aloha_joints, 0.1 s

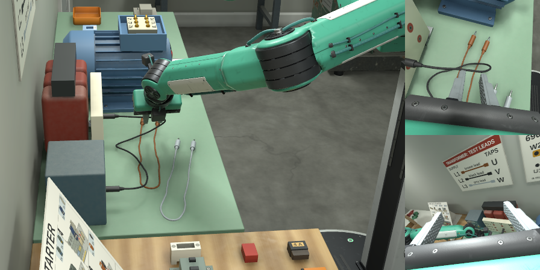R joints 46 38 -11 144 -129 84 49, 506 -177 545, 83 51 -23, 44 -85 -31, 110. L joints 77 19 -109 77 -66 36 -51, 622 -47 75, -2 -61 -79, -100 2 0, 26. Torso joints 734. Camera 876 1427 871, -22 -84 -49, -97 22 5
[1.341, 0.335, -1.894, 1.336, -1.147, 0.622, -0.898, 0.23, 0.811, 0.661, -0.187, 2.510, -2.248, 1.465, 0.848, 1.00, 0.734]

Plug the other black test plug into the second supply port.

[1.291, 0.258, -1.819, 1.234, -1.091, 0.770, -1.119, 0.23, 0.810, 0.661, -0.187, 2.511, -2.249, 1.465, 0.848, 1.00, 0.734]
